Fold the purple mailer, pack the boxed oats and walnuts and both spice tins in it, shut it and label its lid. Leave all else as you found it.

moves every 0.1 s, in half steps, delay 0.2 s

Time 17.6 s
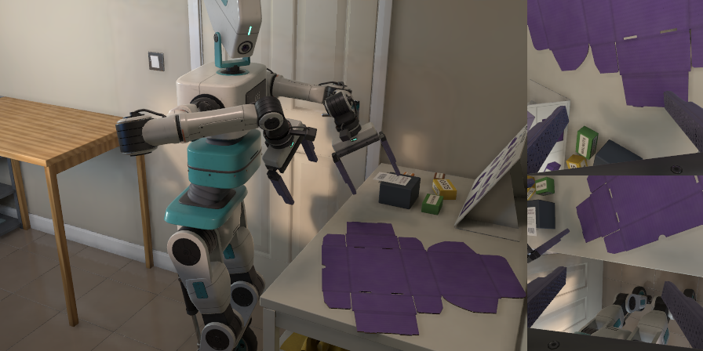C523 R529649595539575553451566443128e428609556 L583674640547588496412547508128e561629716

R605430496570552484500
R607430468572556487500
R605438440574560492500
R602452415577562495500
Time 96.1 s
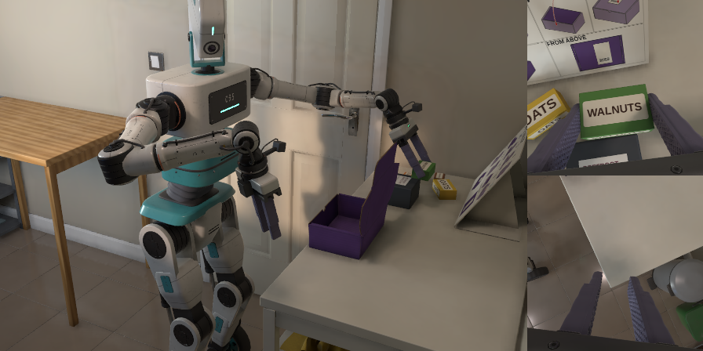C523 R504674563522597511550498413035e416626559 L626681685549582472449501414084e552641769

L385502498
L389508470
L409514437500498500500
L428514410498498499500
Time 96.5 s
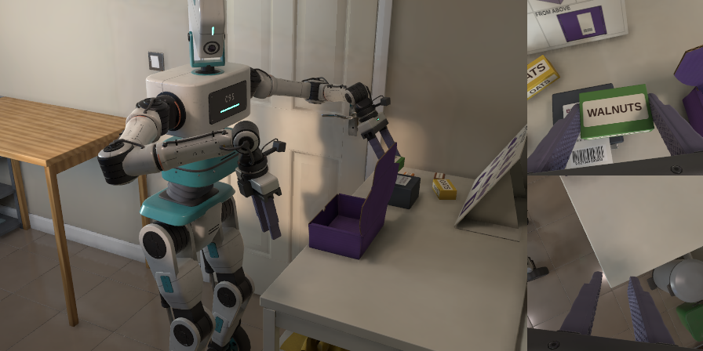C523 R504674563522597510550498413035e416626559 L598680686548583471448500415084e548641777

L445514393498498499500e531530398
L457514389499496497500e526526388
L467516386497496497500e517524384
L469518385496496499500
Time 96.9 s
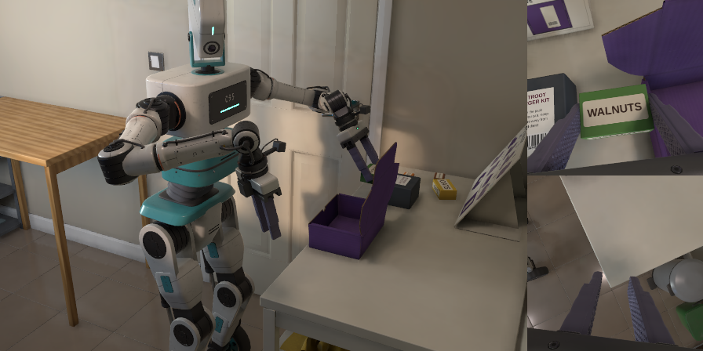C523 R504674563522597510550498413035e416626559 L586683668549583472450500414084e554647756

L471518386497496497500
L472518395
L482512435
L493504478498500499500
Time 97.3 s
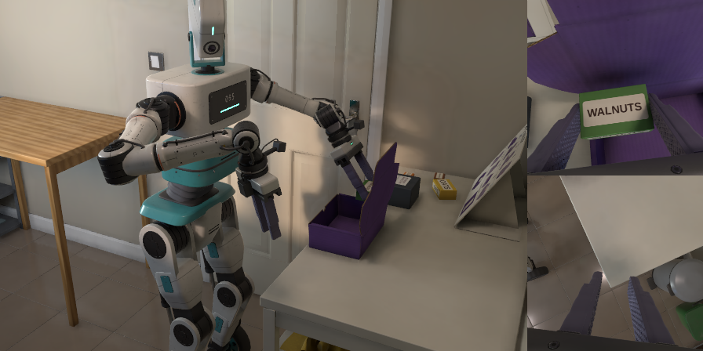C523 R504674563522597510550498413035e416626559 L580687643552581473453500412084e554652731

hold
hold
hold
hold
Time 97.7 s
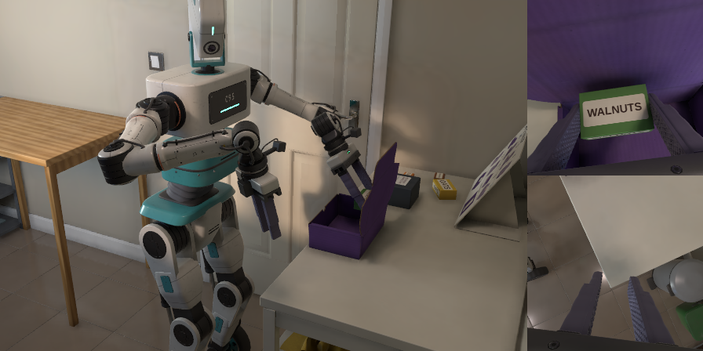C523 R504674563522597510550498413035e416626559 L578688637552581472453500412084e554652728

L502538501
L502578501e489528511
L502594501e487532512
L500586500
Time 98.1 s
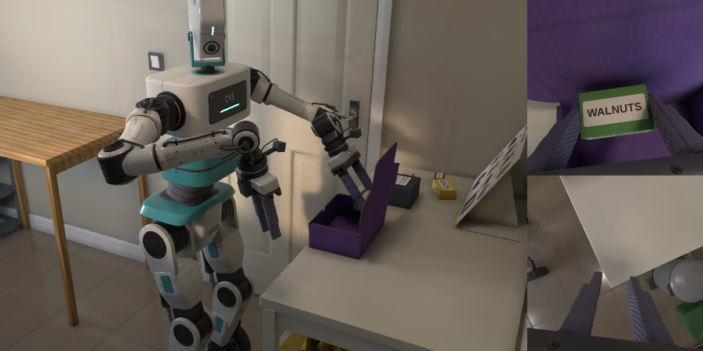C523 R504674563522597510550498413035e415626559 L578694637552581473453500412084e552655729

L499568502
L497546501500500500510
L498522499
L500506500
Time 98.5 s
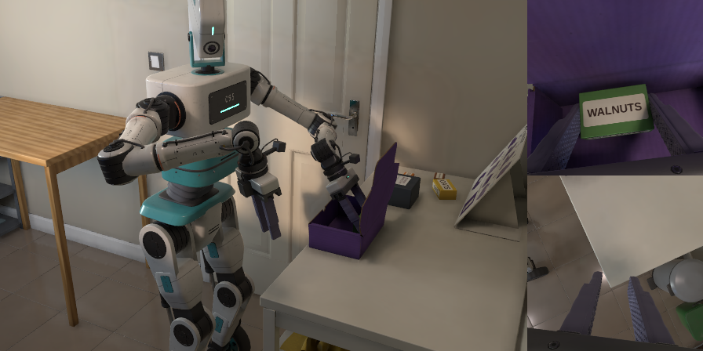C523 R504674563522597510550498413035e415626559 L579711637552581472453500412084e550661731

hold
L500494500
L500456500
L500414500
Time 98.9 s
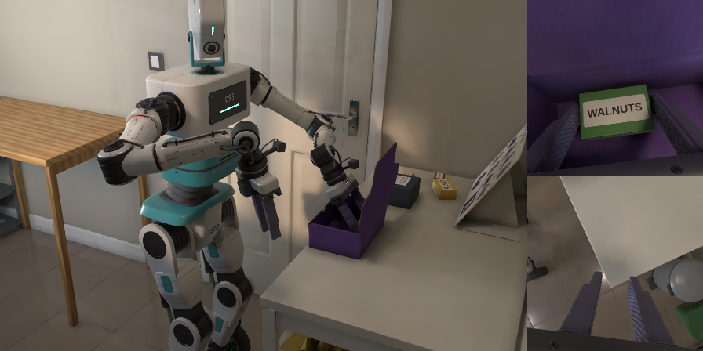C523 R504674563522597510550498413035e415626559 L579712637552581472453500412094e549661731

L500394500e521454489
L503400508500500500525e522452493
L515432551500498500500
L527466596497496501528
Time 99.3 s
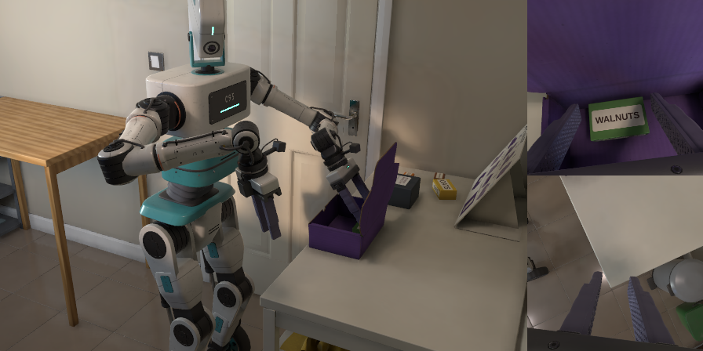C523 R504674563522597510550498413035e416626559 L578694637552581472453500412094e554653730

L534482616496496500500
L535486619496496500500
L536488617497494501500e485474621
L541488617497492501500e478464618
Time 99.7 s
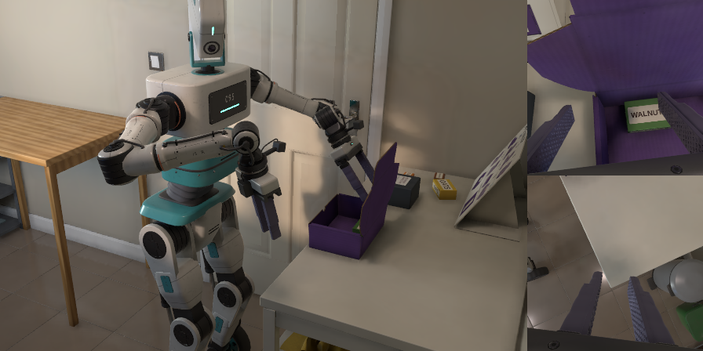C523 R504674563522597511550498413035e415626559 L584686658553580471455497411122e554651753

L548490613497490501500
L557494608497488501500
L572496597500486500500
L588500583500484500500
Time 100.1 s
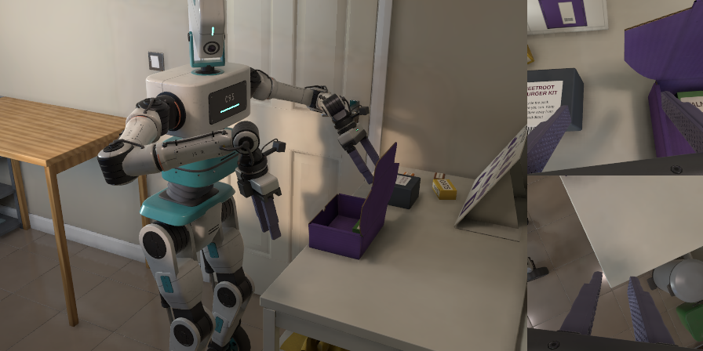C523 R504674563522597511550498413035e415626559 L596683686554580473462494408122e547643778

L602506563502482501500
L612512550502480501500
L617518535502480501500
L618524527504480500500e528514444
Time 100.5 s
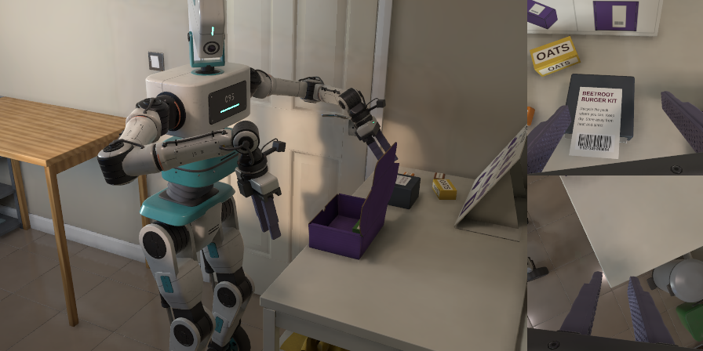C523 R504674563522597510550498413035e415626559 L617685701556580480474494404122e546641781

L615532525504480500500e531510437
L613538529505480498500
L608544536505480498500
L595546537507482498500
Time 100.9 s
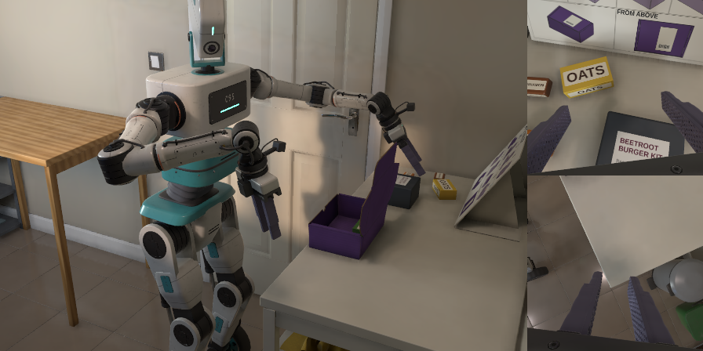C523 R504674563522597510550498413035e416626559 L640690707557581490487496401122e552644768

L555530524505488498500
L519510505
hold
hold
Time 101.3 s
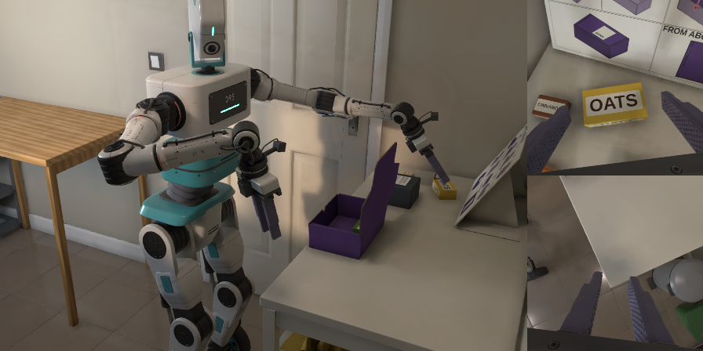C523 R504674563522597510550498413035e416626559 L656698714558581499498500400122e555645758

hold
hold
L514534501
L529568503500502500500
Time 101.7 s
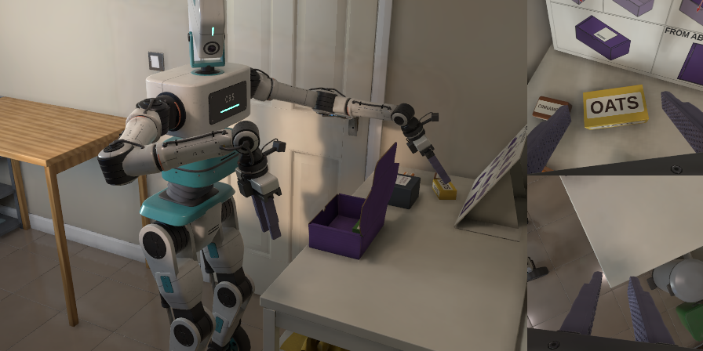C523 R504674563522597510550498413035e416626559 L656698713559581499498500400122e555645758

L527576502
L519560501500500500496
L511532500
L504510500
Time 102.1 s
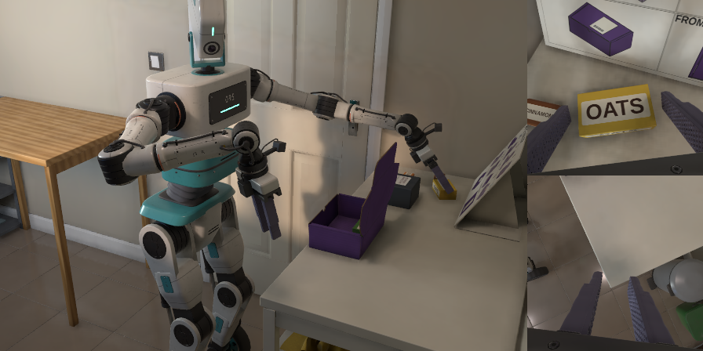C523 R504674563522597510550498413035e416626559 L661711714559581498497500400122e555649749

L501500498500500500496
hold
L500500500500500500496
hold
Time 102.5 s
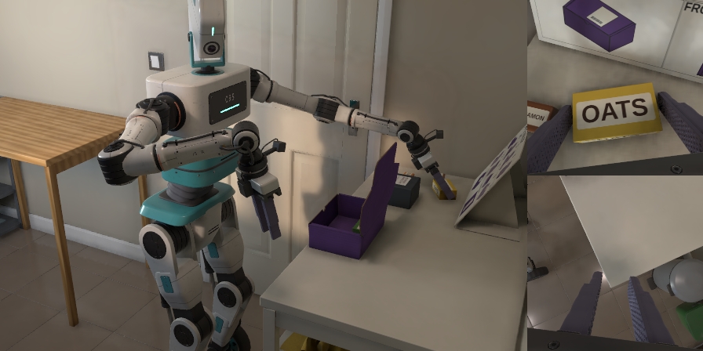C523 R504674563522597510550498413035e416626559 L662713714559581498498500400113e555649748

L500500500500500500496
L500500500
L500500500500500500496
hold
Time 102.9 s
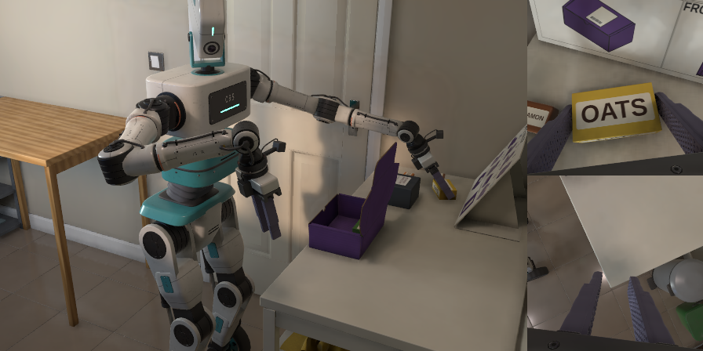C523 R504674563522597510550498413035e416626559 L662713714559581498498500400105e555649748

L500500500500500500496
hold
L500500500500500500496
hold
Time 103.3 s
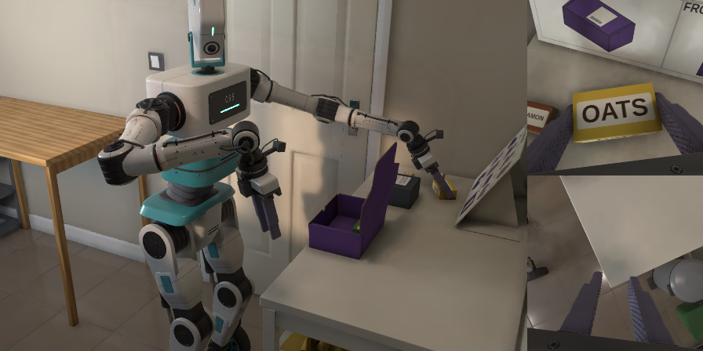C523 R504674563522597510550498413035e416626559 L662713714559581498498500400098e555649748

L500500500500500500496
L500494500
L498462499
L494424498500502500500
L474402496499506502500e501466552
L448400491497512503500e493468572
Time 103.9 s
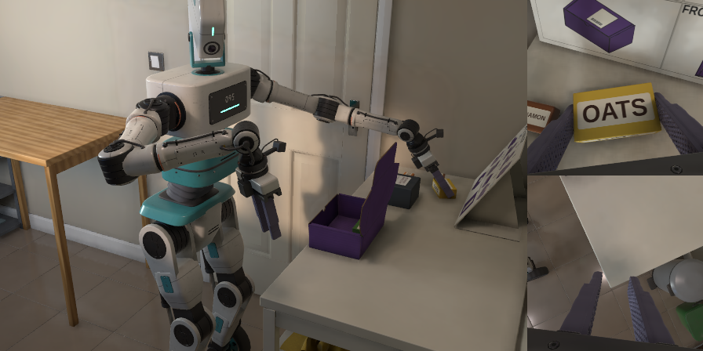C523 R504674563522597510550498413035e416626559 L662708714559581498497500400098e556647751

L421410487496514505500e484476580
L403428484496516505500e481480576
L391446477498516506500e478482569
L383462474498514506500
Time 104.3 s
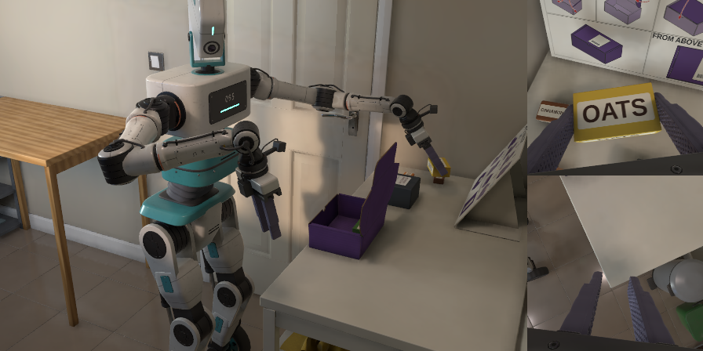C523 R504674563522597511550498413035e416626559 L648687711557582492489498401098e553641768

L382478467499514504500
L380488460497514501500
L381494452499512502500
L386498445499512502500
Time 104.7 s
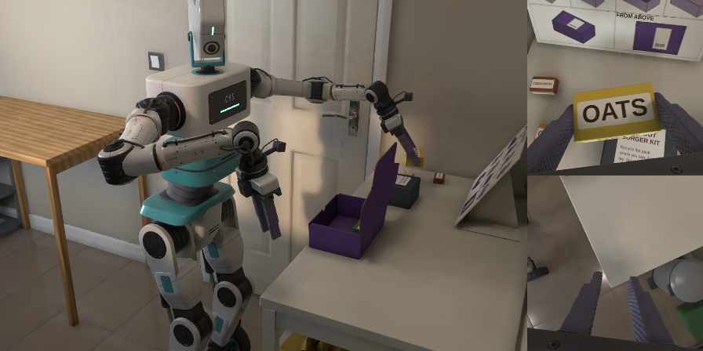C523 R504674563522597511550498413035e416626559 L623679705554582485478497403098e547639779

L392502435499512502500
L395506427499512502500
L401508419500512500500e523520447
L408508411500510500500e527522429
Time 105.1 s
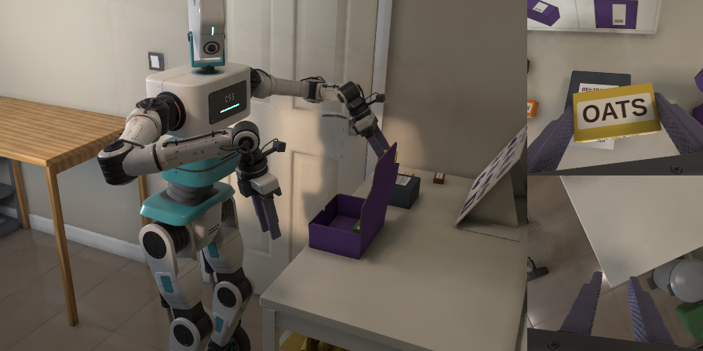C523 R504674563522597510550498413035e416626559 L599679692553582480470496405098e548642776

L417510405500510500500
L422512401501510498500
L428512397501510498500
L435514391501508498500
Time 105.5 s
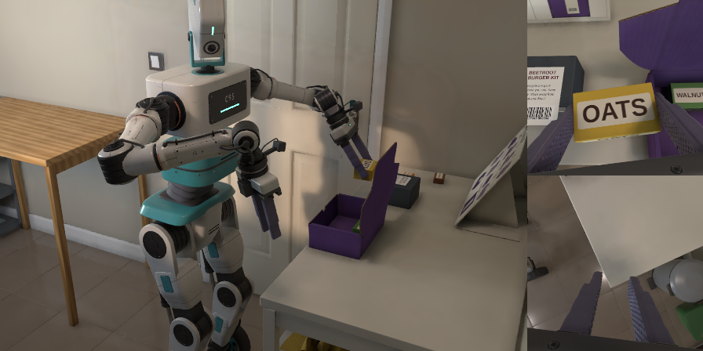C523 R504674563522597510550498413035e416626559 L579681673552582476462497407098e554648757

L442518390501508498500e501516382
L445518388501508498500e493510386
L450518386499508497500e481508388
L456520393499508497500e475506398
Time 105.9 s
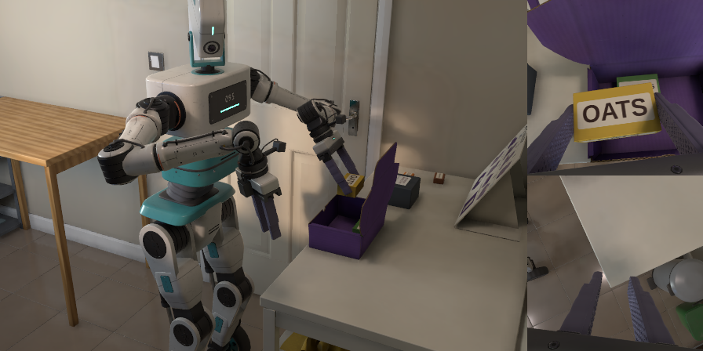C523 R504674563522597510550498413035e416626559 L566685649552581474457499410098e554652731

L474512434
L492504477
hold
hold
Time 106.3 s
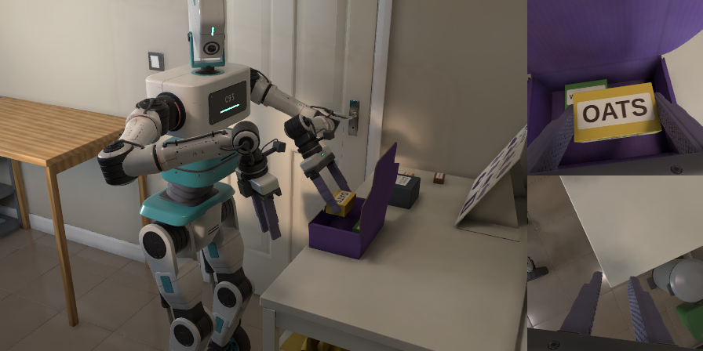C523 R504674563522597510550498413035e416626559 L558688631552581472453500412098e551653717

hold
hold
L501538503
L501576503
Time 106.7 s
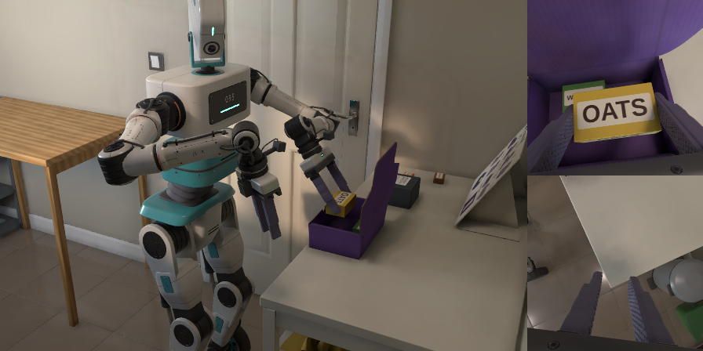C523 R504674563522597510550498413035e416626559 L558688631552581472453499412098e551653717

L500592500501500498500
L500586500e485530511
L498568499e490520509
L500546500499500502511
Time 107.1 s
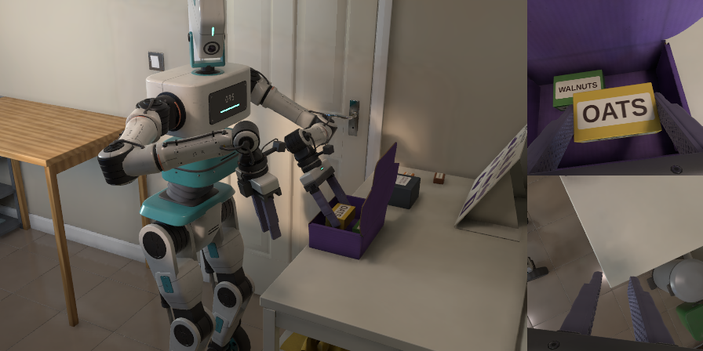C523 R504674563522597510550498413035e416626559 L558704631552581473453500412098e548660720

L500524500
hold
hold
hold
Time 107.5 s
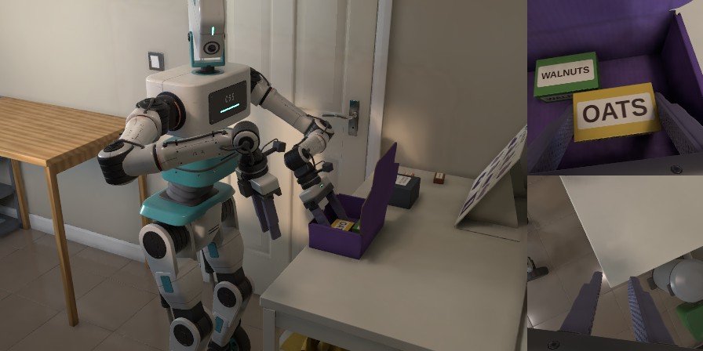C523 R504674563522597510550498413035e415626559 L558712631552581472454500411101e547662721

hold
L500492500
L500456500
L498414499
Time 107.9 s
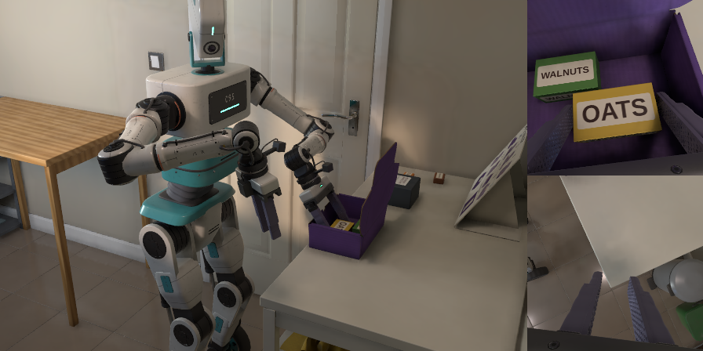C523 R504674563522597510550498413035e416626559 L558712631552581473454500411109e547662721

L498394499
L504400506500500500496e520454488
L527432541501500503500
L551466578500500504500
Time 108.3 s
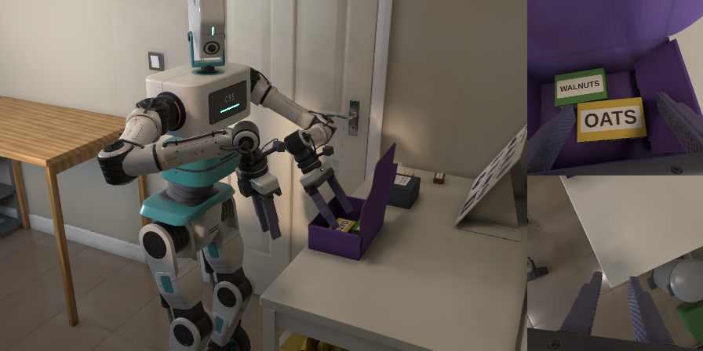C523 R504674563522597510550498413035e415626559 L558694631552581472453499412109e550654718

L562484595500500504500
L564490596500500504496
L564492596502500505500e509478611
L564494596502500505496
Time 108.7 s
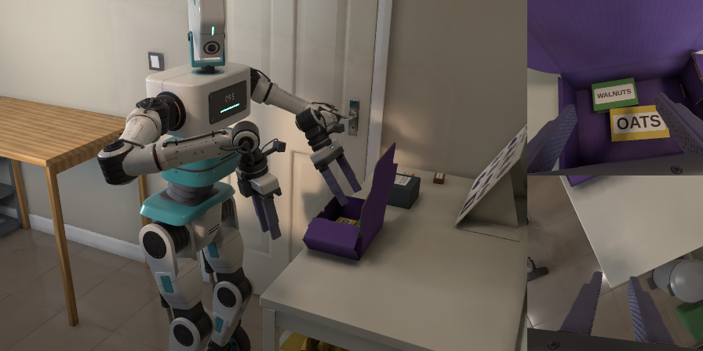C523 R504674563522597510550498413035e415626559 L569686648549582472453498412101e555651739

L564496596500500504500
L561498597502502505496
L561500597
L563500597503500503496
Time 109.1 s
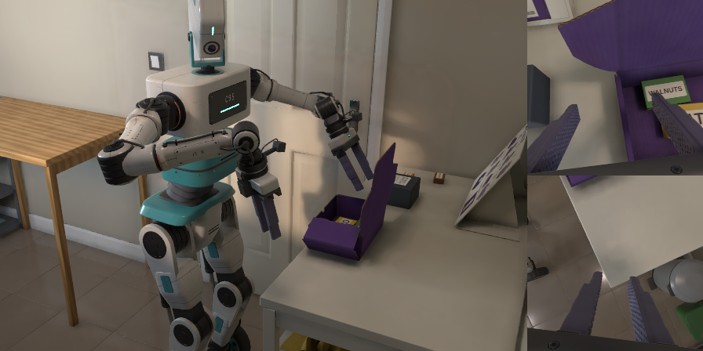C523 R504674563522597511550498413035e415626559 L583685669546584472452497412093e553646763

L563500597502500505500
L563500597500500504496e467462573
L561500597501500503500e467464564
L561500597503500503496e470468550
